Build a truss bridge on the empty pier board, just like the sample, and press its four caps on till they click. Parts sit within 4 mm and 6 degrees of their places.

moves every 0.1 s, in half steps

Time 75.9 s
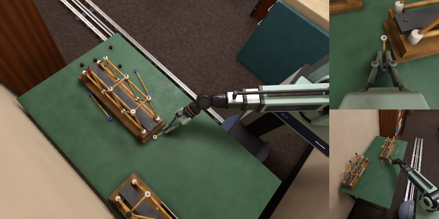C567 R534749327432557454444500583007e597710352

R500478500
R500456500
R498424501
R496398502
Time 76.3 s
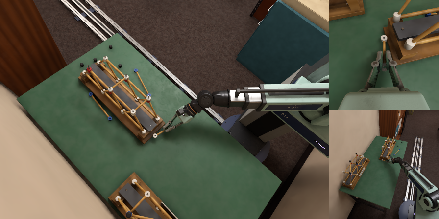C567 R534741327432558454444500583007e597705352

R495374504
R492362506
R487356510
R483354515498498501500
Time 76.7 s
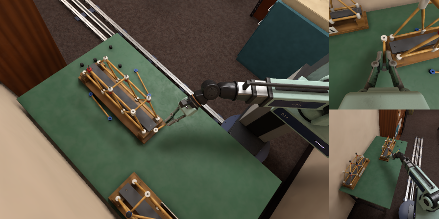C567 R533719328432558454444500583007e597688353

R472356522
R463360530500496500500
R447372542500496500500
R429388557500494500500
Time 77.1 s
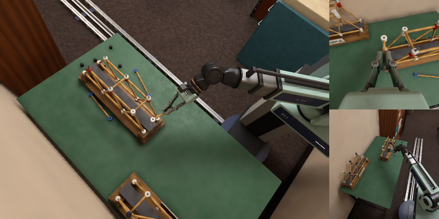C567 R527697333433558453442500582007e591669357

R412414572498492501500
R399438582498492501500
R391462588498492501500
R388480591501492502500
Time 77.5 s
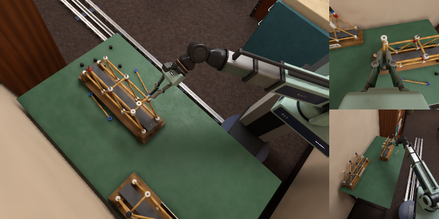C567 R511687346436558450439500579007e574659369

R385496595501492502500
R385506595501492502500
R385512595500492500500
R387516594500492500500
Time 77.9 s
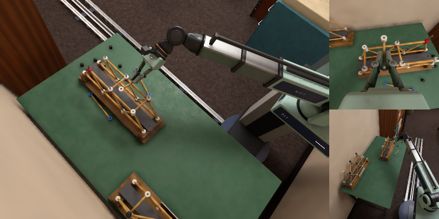C567 R492688361438557447435500576007e554658384

R387518594500492500500
R387520594500492500500
R385520595500492500500
R387516594500492500500
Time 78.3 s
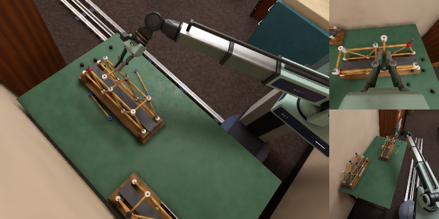C567 R473691376441557444431500573007e534661399

R395510588500492500500
R406506579500492500500
R424506564
R440506547501496502500
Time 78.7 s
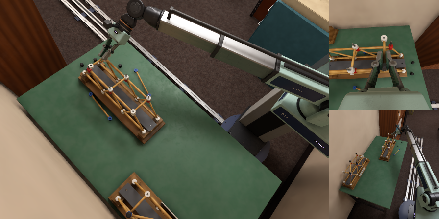C567 R458692389443557441428500570007e516661413

R461508531
R478510519
hold
R497506503
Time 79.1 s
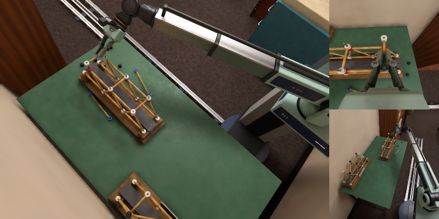C567 R455693392443557441428499569007e511663417

hold
hold
hold
R500500500499498498500
hold
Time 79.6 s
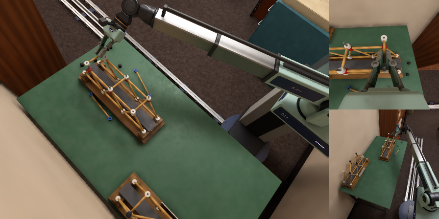C567 R455694392443557441428500569007e511663417

hold
R500500500500500500500
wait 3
R500502500
R499506498502500499500
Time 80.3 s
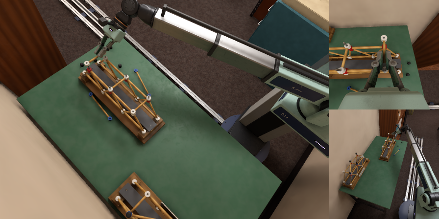C567 R455694392444557441427500569007e510663417

R499510498
R499512498
R500514500
R503514501
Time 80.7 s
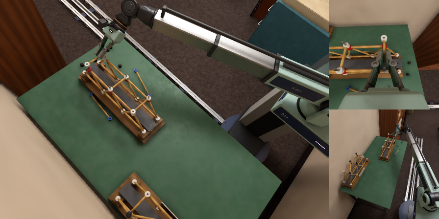C567 R455695392444558441427500569007e510664417

R502514499
R500514500
R500514500
R500516500
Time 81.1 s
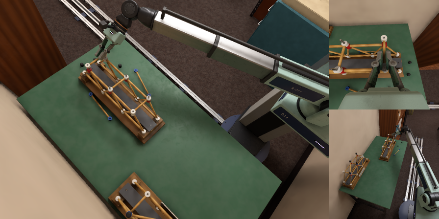C567 R455698392444558441427499569007e510666417

R500516500
R500516500
R500514500
R500514500
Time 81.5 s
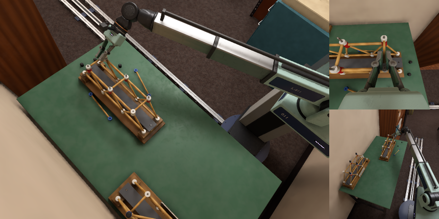C567 R455700392444558441428499569007e510669417

R500516500
R500516500
hold
hold
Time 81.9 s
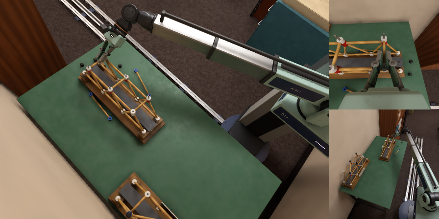C567 R455702392444558441427499569007e510671417

hold
hold
R499502498500500500523
hold
hold
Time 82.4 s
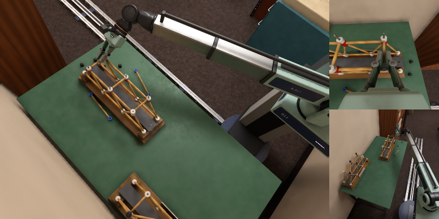C567 R455703392443558441428499569010e510671417

hold
hold
hold
R502490499503496503500
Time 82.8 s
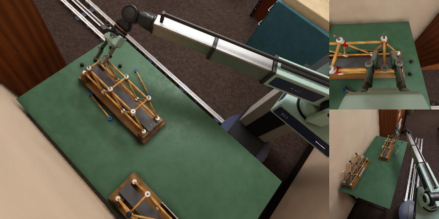C567 R455703392444558441427499569030e510671417

R500476496512492508500
R502466490526486514500
R501466482541476523500
R503472477555466528500
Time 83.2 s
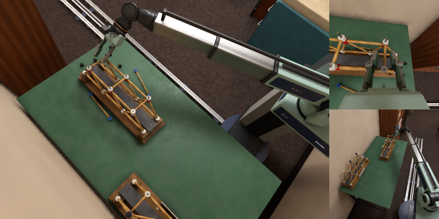C567 R455698390444562445422483561030e511666414

R502480471565458532500
R501484469572454531500
R503486468575450529500
R501488469574448527500
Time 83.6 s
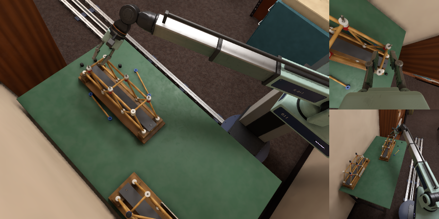C567 R455695385445572457417451525030e511658404

R501488469575446525500
R502486471574444523500
R503486468574444521500
R504486470573442519500
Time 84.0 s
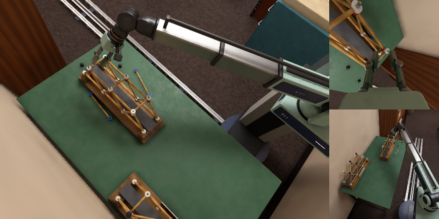C567 R455694381446579470422440483030e510652393

R503486468574442517500
R501484469573440515500
R501484469574440512500
R501486469572438508500
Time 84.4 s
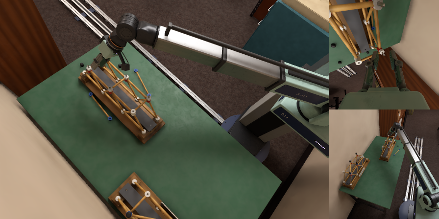C567 R456691375446583487445453431030e511648380

R503486468573438506500
R503486468572438504500
R503486468572438502500
R502486471572440500500
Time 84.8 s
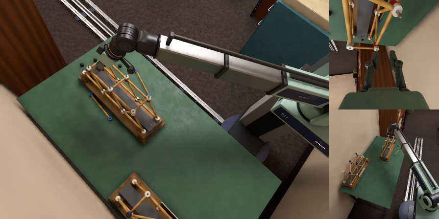C567 R456689370446584502475487404030e512646368

R501486469574440499500
R501486469573440497500
R503488468574440492500
R503490468574440488500
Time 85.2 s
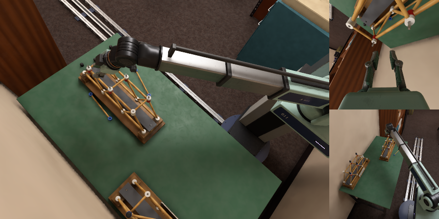C567 R457687365444581518509527404030e513645356

R503492468573440486500
R501492469575442485500
R501494469574442483500
R501496469575444481500
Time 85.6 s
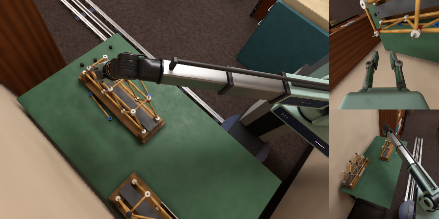C567 R457685360442575532541560432030e514647344

R503498468576446478500
R503502468575446476500
R503506468576448474500
R501512469574450470500
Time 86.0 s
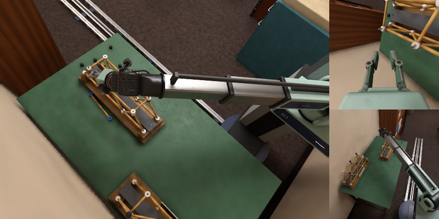C567 R457686355440567544564573477030e516651333

R501516469575452467500
R501524469574452466500
R503534468575454463500
R504554470575456461500
